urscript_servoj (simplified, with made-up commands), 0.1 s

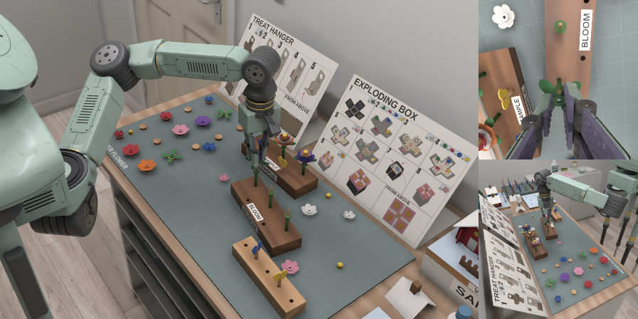R joints -49 112 75 103 65 99 42, 680 -59 141, 0 0 -100, -98 18 0, 12. Torso joints 613. Base. Camera 78 -826 955, 44 62 -65, 82 -57 1
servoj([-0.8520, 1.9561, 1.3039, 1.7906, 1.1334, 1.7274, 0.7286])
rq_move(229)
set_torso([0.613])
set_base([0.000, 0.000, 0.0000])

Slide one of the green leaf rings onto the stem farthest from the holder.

servoj([-0.8566, 1.9560, 1.3091, 1.7983, 1.1338, 1.7196, 0.7021])
rq_move(234)
